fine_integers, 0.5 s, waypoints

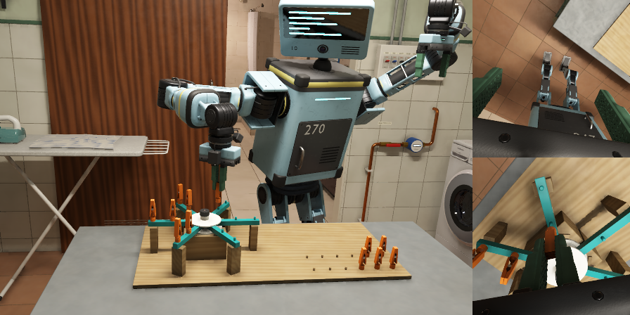R 286 -549 1039, 0 0 -100, 79 61 0, 11. L 404 154 1373, 0 0 -100, 0 -100 0, 110. Base. Camera 1293 -1052 1445, -84 47 -27, 47 88 4
28608,-54910,103879,-13785,-28225,73,1073,40426,15382,137296,31398,38,4,11000,0,0,0

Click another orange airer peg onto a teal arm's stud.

28432,-54815,102279,-13975,-28105,78,0,40390,15438,137323,31401,37,-16,11000,-7,6,-1
